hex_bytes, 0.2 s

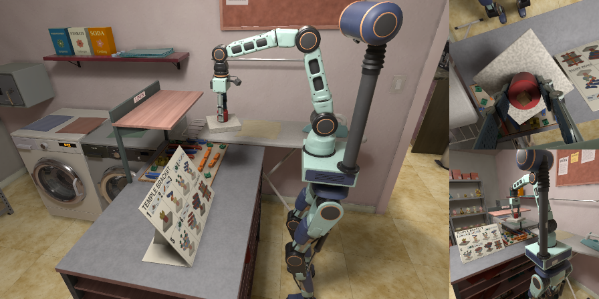R -25 488 1178, -1 100 0, -24 0 -97, 51. Base. Camera 844, -2 50 87, 100 3 0

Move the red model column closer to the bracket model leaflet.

8D89B08E98067FA850B8A800800800
